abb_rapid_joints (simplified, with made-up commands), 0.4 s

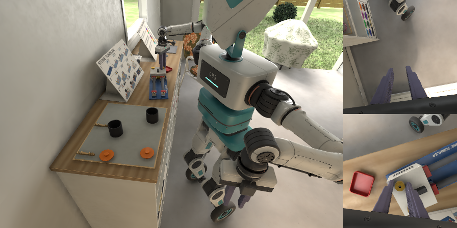R joints 72 134 -84 104 -79 80 -154, 108 -642 96, 0 0 -100, 83 55 1, 31. L joints 98 88 -79 115 -81 108 -96, 340 430 179, 0 0 -100, -82 58 0, 32. Torso joints 371. Base. Camera 640 590 750, -34 -69 -64, -90 43 2
T_ROB_R: MoveAbsJ [71.8,134.0,-83.5,104.2,-79.1,80.3,-153.6], v10, fine, tool0;
T_ROB_R: g_MoveTo 31.2;
T_ROB_L: MoveAbsJ [98.2,87.6,-78.5,115.2,-81.1,107.6,-96.2], v10, fine, tool0;
T_ROB_L: g_MoveTo 32.0;
Set_torso [371.0];
Set_base [0.0,0.0,0.0];

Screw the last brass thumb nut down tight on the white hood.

T_ROB_R: MoveAbsJ [71.6,133.9,-83.5,104.2,-79.3,80.4,-156.0], v10, fine, tool0;
T_ROB_R: g_MoveTo 0.2;
T_ROB_L: MoveAbsJ [98.2,87.7,-78.6,115.3,-81.2,107.6,-96.2], v10, fine, tool0;
